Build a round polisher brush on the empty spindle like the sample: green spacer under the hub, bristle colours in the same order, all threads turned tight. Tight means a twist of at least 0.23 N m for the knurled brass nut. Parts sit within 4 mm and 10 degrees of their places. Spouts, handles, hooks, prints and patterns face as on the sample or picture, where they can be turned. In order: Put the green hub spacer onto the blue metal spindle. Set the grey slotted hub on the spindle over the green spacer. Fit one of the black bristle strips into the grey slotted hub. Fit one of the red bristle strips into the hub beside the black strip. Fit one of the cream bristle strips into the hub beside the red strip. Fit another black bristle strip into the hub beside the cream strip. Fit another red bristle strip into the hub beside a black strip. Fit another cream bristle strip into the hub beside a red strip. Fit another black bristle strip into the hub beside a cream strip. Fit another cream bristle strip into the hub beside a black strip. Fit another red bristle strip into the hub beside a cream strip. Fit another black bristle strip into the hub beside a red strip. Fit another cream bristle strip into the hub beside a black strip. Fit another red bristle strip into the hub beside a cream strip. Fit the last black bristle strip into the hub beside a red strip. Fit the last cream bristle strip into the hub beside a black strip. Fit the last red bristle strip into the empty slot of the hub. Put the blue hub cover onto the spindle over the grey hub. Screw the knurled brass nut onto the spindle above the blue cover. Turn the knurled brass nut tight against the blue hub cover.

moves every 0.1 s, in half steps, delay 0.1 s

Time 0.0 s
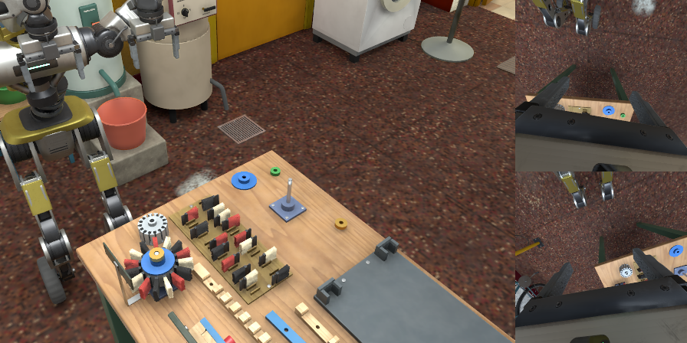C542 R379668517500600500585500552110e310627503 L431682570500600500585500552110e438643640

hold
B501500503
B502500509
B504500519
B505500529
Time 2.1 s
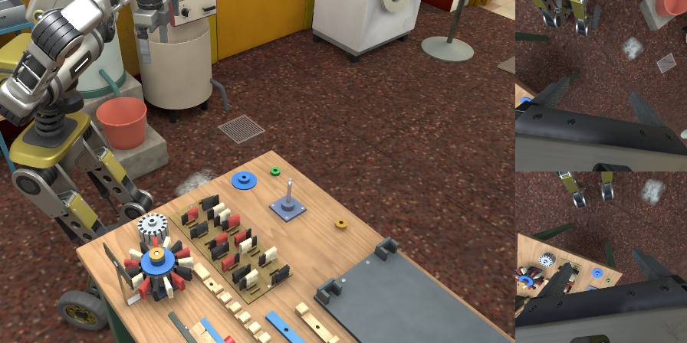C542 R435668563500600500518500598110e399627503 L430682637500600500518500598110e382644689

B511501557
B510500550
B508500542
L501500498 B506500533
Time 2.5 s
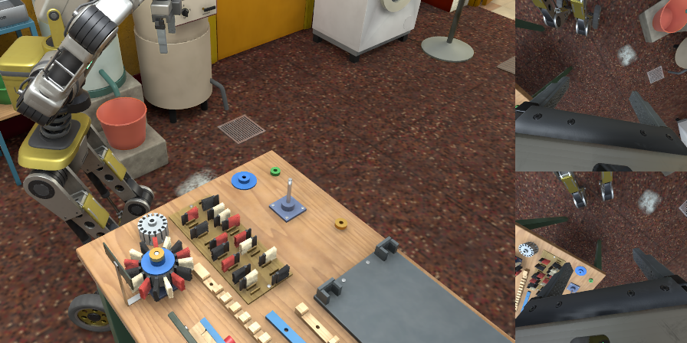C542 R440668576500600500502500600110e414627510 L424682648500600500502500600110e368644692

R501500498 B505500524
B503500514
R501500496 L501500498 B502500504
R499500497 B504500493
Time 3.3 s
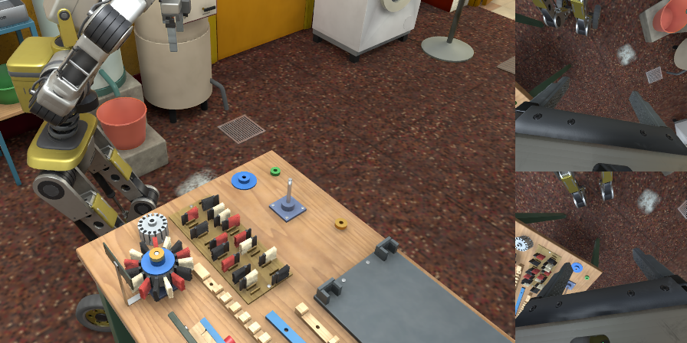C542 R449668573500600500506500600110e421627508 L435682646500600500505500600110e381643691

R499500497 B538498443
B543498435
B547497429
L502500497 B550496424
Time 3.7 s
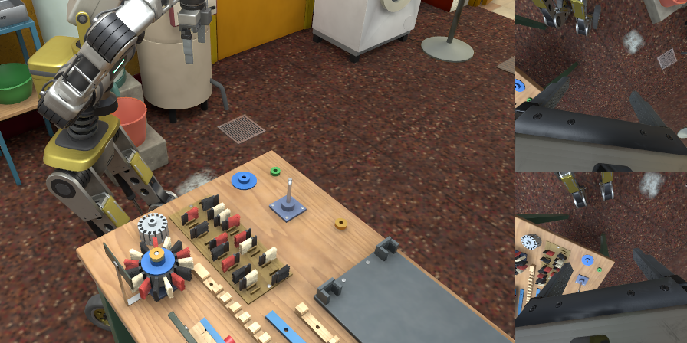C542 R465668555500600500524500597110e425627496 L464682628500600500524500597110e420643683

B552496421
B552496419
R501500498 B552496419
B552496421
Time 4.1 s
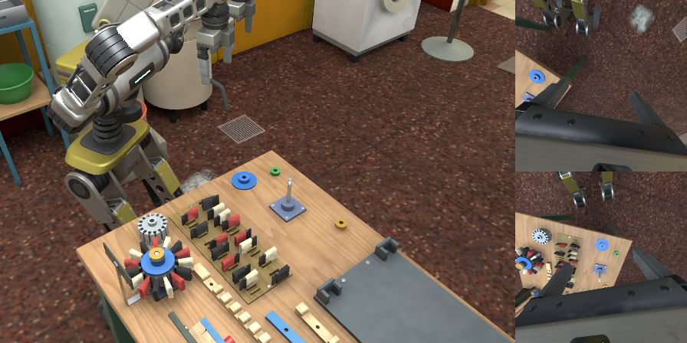C542 R479668527500600500546500589110e427627480 L497682599500600500546500589110e466643662

B550496424
L500500500 B547497428
B543497434
B538498441
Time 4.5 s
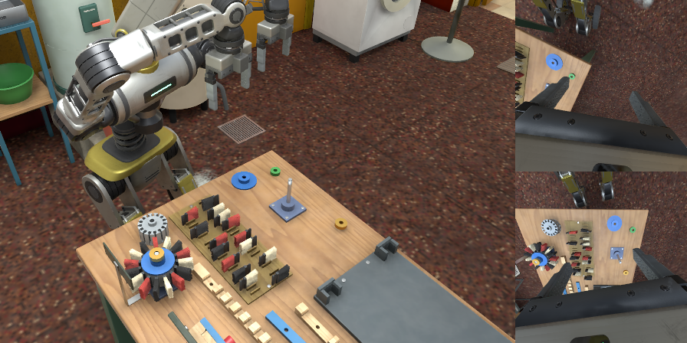C542 R487668500500600500564500577110e425627465 L519682566500600500564500577110e503643635

B532498450
B526499460
L498500503 B520500470
B513500480
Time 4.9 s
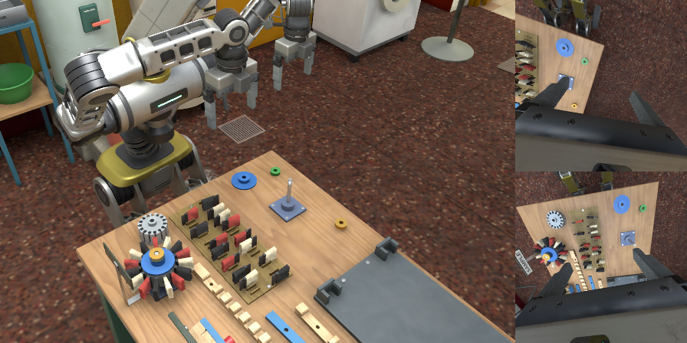C542 R488668483500600500573500568110e423627457 L528682545500600500573500568110e521643616

R501500503
R499500504 L499498504
hold
hold
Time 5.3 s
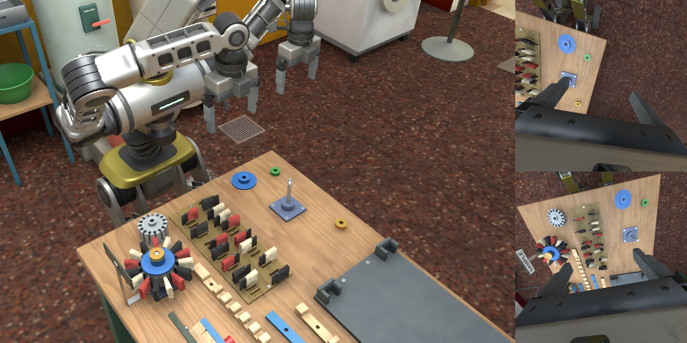C542 R488668482500600500574500567110e422627456 L529682544500600500574500567110e523643614

hold
hold
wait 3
L501500503500498500500
L503502507497494501500
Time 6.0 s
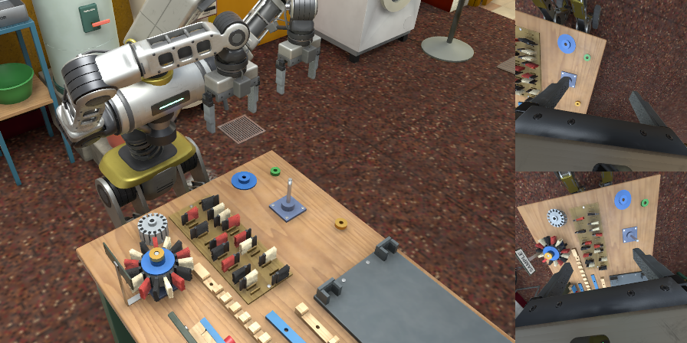C542 R488668482500600500574500567110e423627456 L529682544500600500574500567110e523643614

L506504509496492502500e498512513
L506504512495490504500e496514517
L507504515495488504500e496518519
L507508517495488504500e497524522
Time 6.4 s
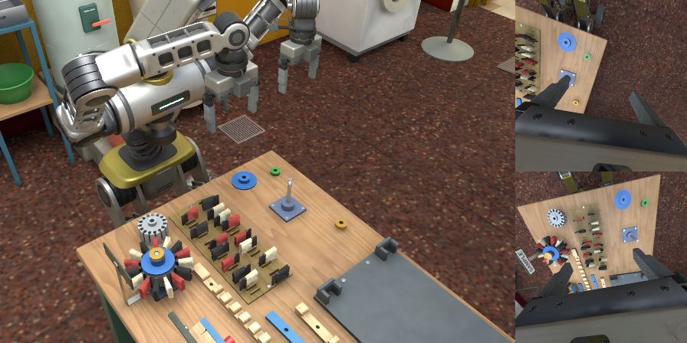C542 R488668482500600500574500567110e423627456 L530682546498600497570504572110e523647617

L507510517494486505500e498530523
L507512517491484506500e498534523
L506514516492484509500e500538524
L505516513492484509500e502540521
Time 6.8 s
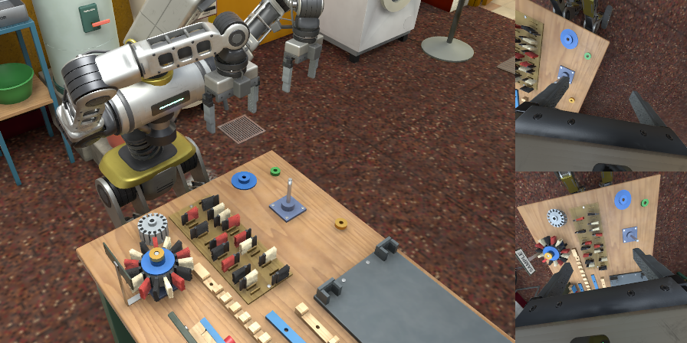C542 R488668482500600500574500567110e422627456 L532685549495599491561511578110e523654622

L505520511492484509500e506546519
L503522507490486510500e509550516
L499522502492488512500e512550511
L497524498494488513500e516548501
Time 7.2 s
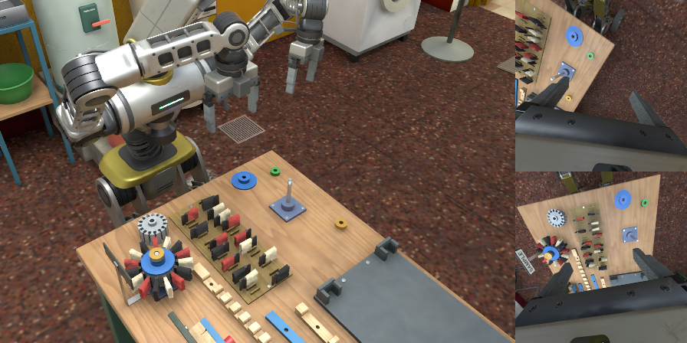C542 R488668482500600500574500567110e422627456 L533689551489598483551521583110e524664626

L494524491494490513500e518548498
L492524487495494511500e523548492
L490522483496496509500e526548487
L489520478496498509500e529542479
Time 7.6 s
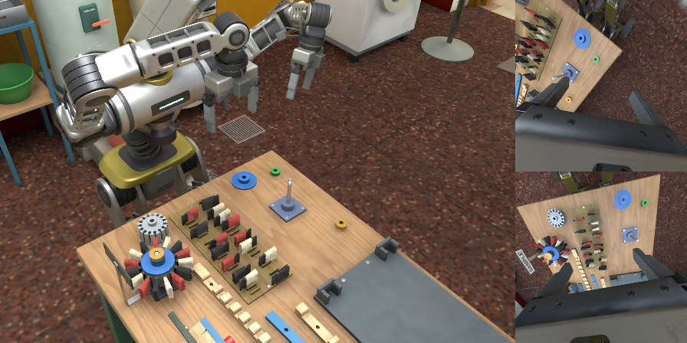C542 R488668482500600500574500567110e422627456 L531694549481596478544528585110e529675624

L487518474499500509500e533536474
L483514471501502506500e534526468
L482512470503504502500
L483510471504504501500e531514463
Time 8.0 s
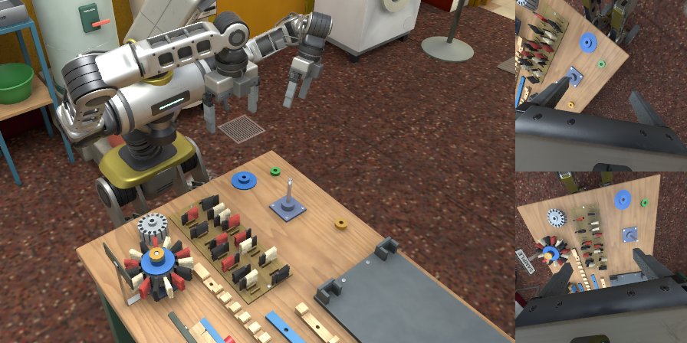C542 R488668482500600500574500567110e422627456 L528697543476594477543531585110e536681618

Re499498497 L485508473506504499500e529504462
Re499502497 L484506474508504496500e526494462
L483504476508504491500e524490458
L486502478508502491500e520484460
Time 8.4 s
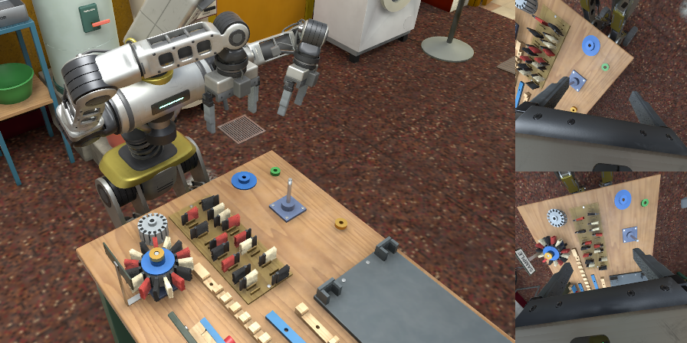C542 R488668482500600500574500567110e423627456 L525699538478596483546526585110e542681609

L488502482510502490500e518482466
L490500486510502490500e513474470
L494500488511500488500e512472469
L495498489509500487500e508470474
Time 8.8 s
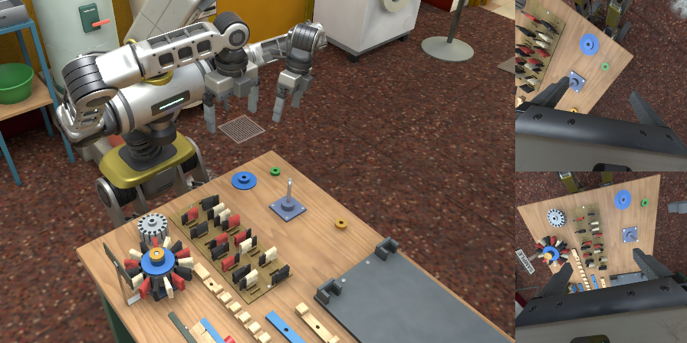C542 R488668482500600500574500567110e423628456 L522699534485598490549516586110e545676602

L496498492508500488500e506474477
L498498496508498488500e504476483
L499498497507498490500
L501498498505498489500e501480488
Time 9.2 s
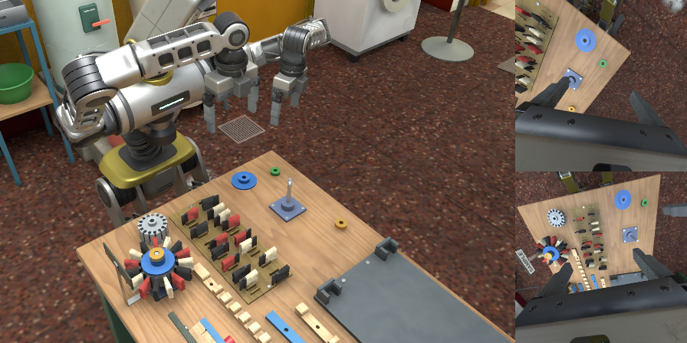C542 R488668482500600500574500567110e423627456 L522699533494600497549506587110e546670598

L501498498504498491500
L500498500503498495500
L500498500502500497500e498488496
hold
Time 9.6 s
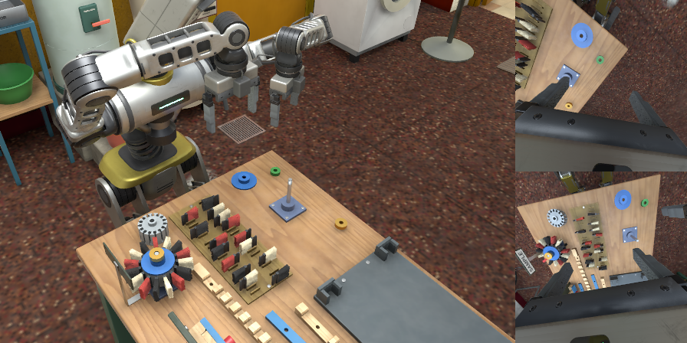C542 R488668482500600500574500567110e423628456 L522699533499600500548501588110e546667596

hold
hold
R494502491500504500460 L498512499502500504460
R484506477500512500460 L497526501504500508460
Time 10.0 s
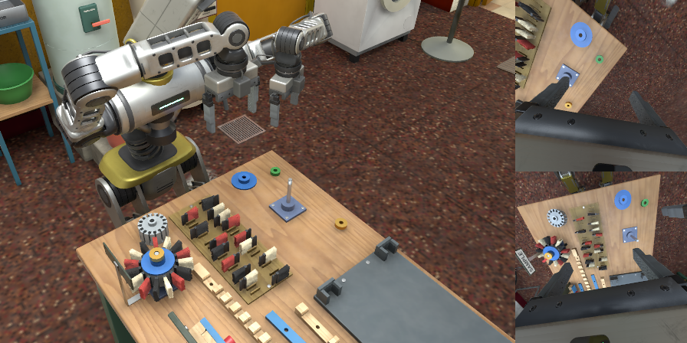C542 R488668482500600500575500567107e422628455 L522699532500600500548500588110e546667596

R469516454500524500460 L496550499508500513460
R453522434500534500480e439506465 L493572500509500518465
R440530417500542500500e425508460 L491594499513500524500
R433532410500546500500e419514459 L488606499515500527500
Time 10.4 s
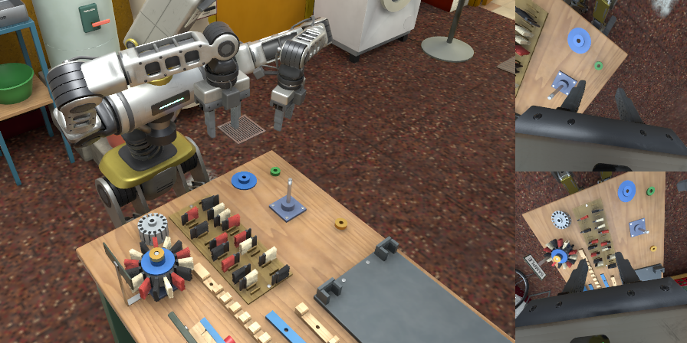C542 R481672471500600500586500551050e410629448 L521711532489599506548500588044e547673597

R434534406500548500500e420522461 L488612499517500529500
R434534406500548500500e421526467 L491610499515500527500
R433534407499548502500e424528472 L493598500513500524500
R431534406499548502500e428530477 L493584500511498520500
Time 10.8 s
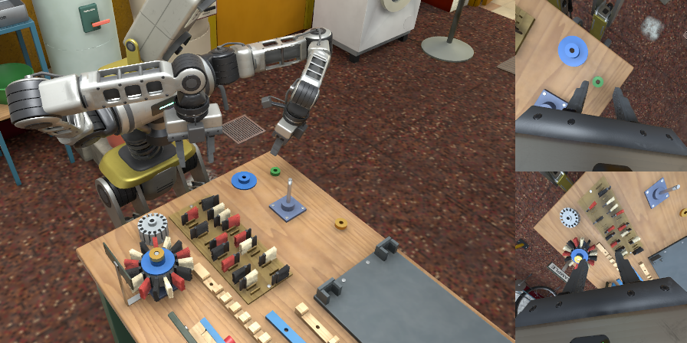C542 R466679451501600500598499518050e393634441 L518735532468593518548500588044e549680593

R432534405500548500500e432534479 L496560499507498515500
R434534406500548500500e435538482 L497536501504500508500
R433534407499548502500e441536486 L497516501
R431534406499548502500e446536490
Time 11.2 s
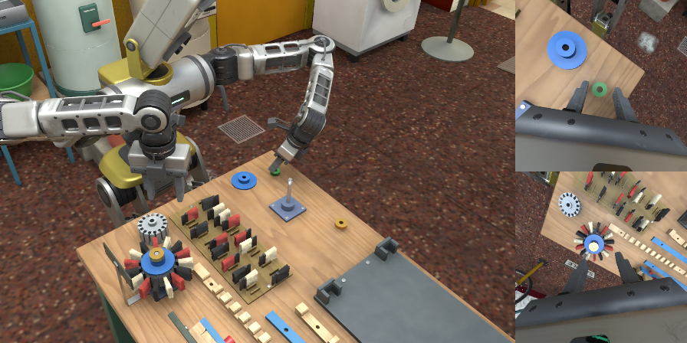C542 R452687431500600500598500482050e379642437 L517746532460589522548500588044e550683590

R432532405500548500500e451536493
R434534406500548500500e457546488
R434534406499548502500e463550487
R433534407499548502500e470542491
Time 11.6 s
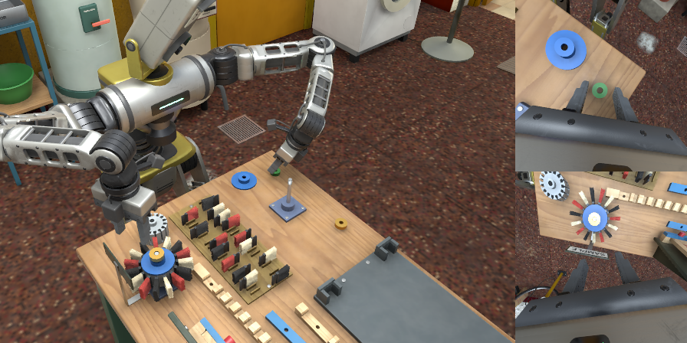C542 R438694411500600501586500449050e370652434 L517746532460589522548500588044e550683590

R439532416499544502500
R448526428497538501500e487532491
R464520446498528499500
R477514467500516500500
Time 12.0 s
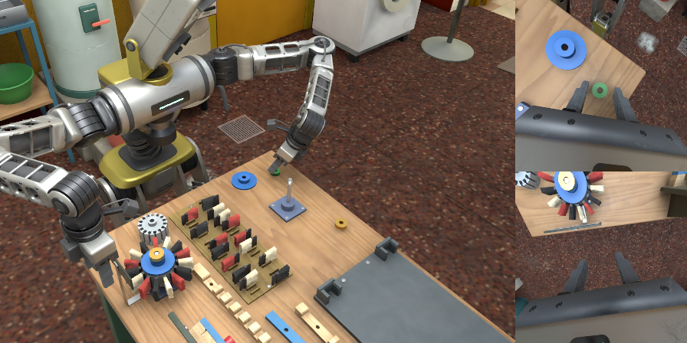C542 R426700394500600500566500425050e366658433 L517746532460589522548500588044e550683590

R490506486
R498500496499502502500
hold
hold
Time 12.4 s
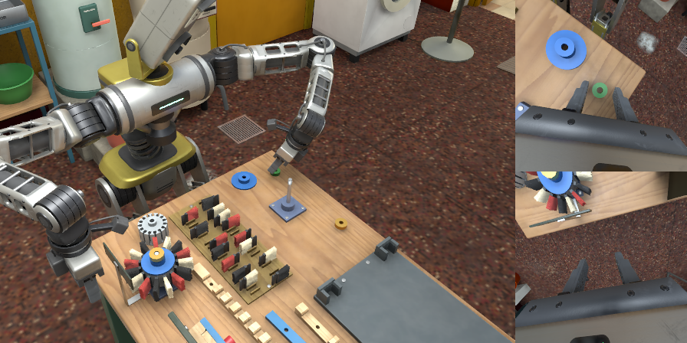C542 R423701391500600500562500422050e366659433 L517746532460589522548500588044e550683590

L501510498
L501520498
L500524500
L500522500
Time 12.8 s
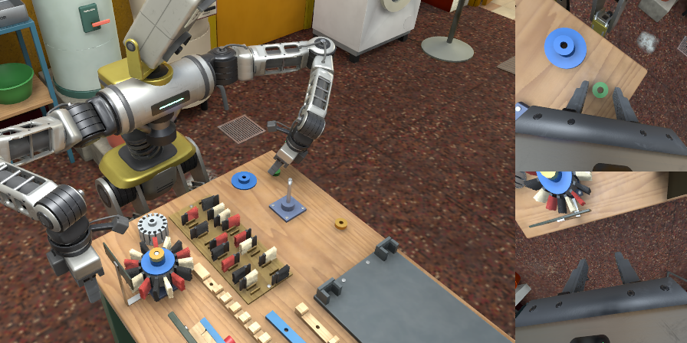C542 R424701391500600500562500422050e366659433 L518749532460589522548500588044e550684590

L500514500
L500504500499500502475
hold
L500500500500500500500
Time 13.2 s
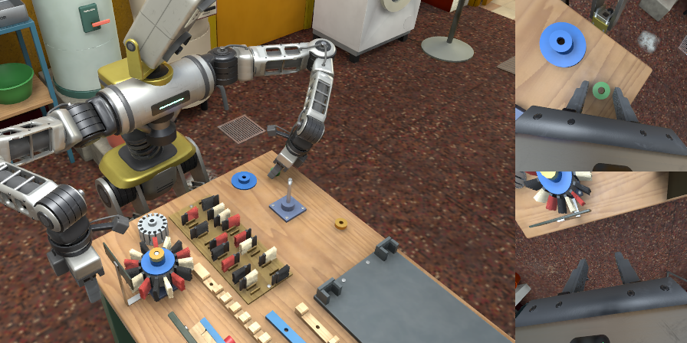C542 R424701391500600500562500422050e366659433 L517751532460589522548500588029e550685590

hold
L500498500
L500484500
L501466498
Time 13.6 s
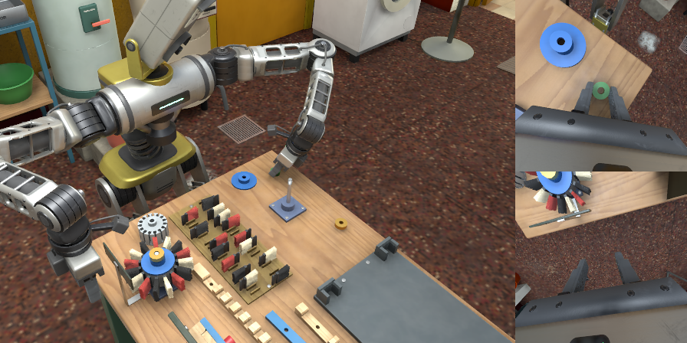C542 R424701391500600500562500422050e366659433 L517751532460589522548500588029e550685590

L502436490500496500500
L504410476500490500500e500468493
L509400448500480500500e505462472
L515406423502470501500e508462450
